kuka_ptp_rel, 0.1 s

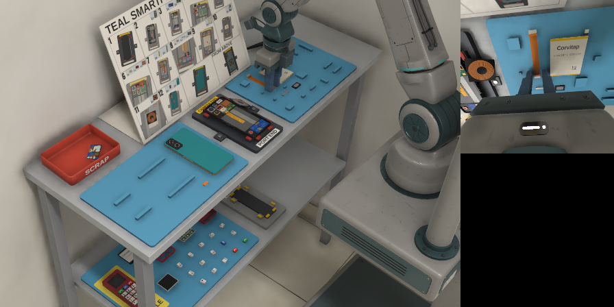R joints 10 31 6 115 -5 35 -4, 513 -38 20, -1 0 -100, 7 -100 0, 20. Torso joints 494. Base. Camera -347 1124 1134, 47 -55 -69, -74 -67 4

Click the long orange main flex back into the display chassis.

PTP_REL {A1 -0.02, A2 0.05, A3 -0.01, A4 -0.02, A5 -0.02, A6 0.02, A7 0.02}
GRIP(9.6)
